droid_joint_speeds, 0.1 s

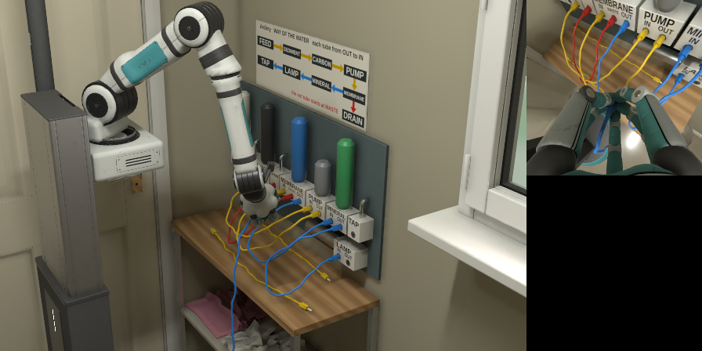R joints 55 45 122 68 49 -6, 421 -206 1059, 49 51 -70, -17 -74 -65, 8, tips 0 -10 143, 13 -4 145, 6 9 143, -8 13 145, -14 -7 145. Torso joints 935. Base. Camera -578 -1834 1956, 48 79 -38, 85 -52 -1

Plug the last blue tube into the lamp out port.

[0.16, 0.50, -0.52, 0.49, -0.01, -0.41, 0.83, 0.000, 0.000, 0.000, 0.000, 0.000, 0.000, 0.000, 0.000, 0.000, 0.000, 0.000, 0.000, 0.000, 0.000, 0.000, -0.001, 0.000, 0.000, 0.00]
